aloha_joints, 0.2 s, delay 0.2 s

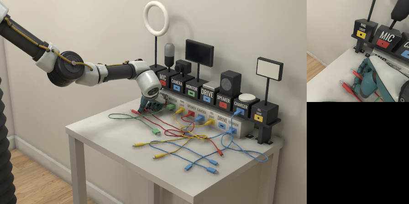R joints 24 39 50 72 -54 -23, 498 -499 -4, 6 40 -91, 99 -14 0, 4, tips 18 32 106, 19 59 108, 7 44 74, -10 41 66, -21 39 60. Torso joints 422. Base. Camera -1058 -1269 809, 83 39 -41, 43 -90 1
[0.426, 0.686, 0.871, 1.254, -0.938, -0.393, 0.04, 0.018, 0.032, 0.106, 0.019, 0.059, 0.108, 0.007, 0.044, 0.074, -0.010, 0.041, 0.066, -0.021, 0.039, 0.060, 0.422, 0.000, 0.000, 0.000]

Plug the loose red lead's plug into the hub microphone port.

[0.426, 0.682, 0.863, 1.256, -0.933, -0.399, 0.05, 0.017, 0.029, 0.106, 0.019, 0.052, 0.108, 0.007, 0.043, 0.074, -0.010, 0.041, 0.066, -0.021, 0.039, 0.060, 0.422, 0.000, 0.000, 0.000]
